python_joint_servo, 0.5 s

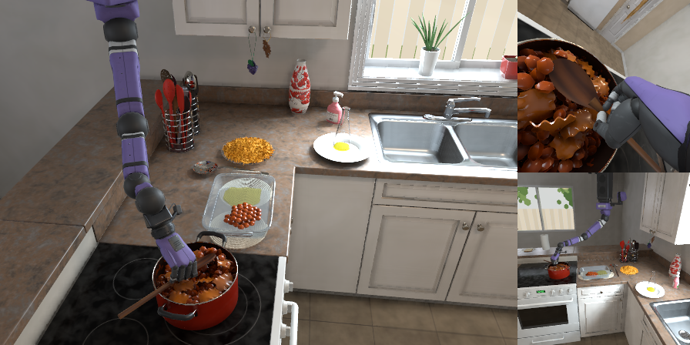R joints 126 48 37 -24 -50 -20, -347 -630 121, -17 2 -99, 6 -100 -3, 0, tips 20 38 105, 19 55 103, 6 32 95, -9 35 103, -23 48 104. Torso joints 566. Base. Camera -850 -1340 1032, 63 54 -55, 64 -76 0
arm.servo_j([2.191, 0.844, 0.648, -0.412, -0.868, -0.342])
arm.gripper.move(0.000)
arm.move_thumb(0.020, 0.038, 0.105)
arm.move_index(0.019, 0.055, 0.103)
arm.move_middle(0.006, 0.032, 0.095)
arm.move_ring(-0.009, 0.035, 0.103)
arm.move_little(-0.023, 0.048, 0.104)
torso.move(0.566)
base.move(0.000, 0.000, 0.000)

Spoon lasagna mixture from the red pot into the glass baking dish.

arm.servo_j([2.144, 0.838, 0.710, -0.231, -1.008, -0.260])
arm.move_thumb(0.021, 0.056, 0.089)
arm.move_index(0.023, 0.039, 0.090)
arm.move_middle(0.006, 0.032, 0.096)
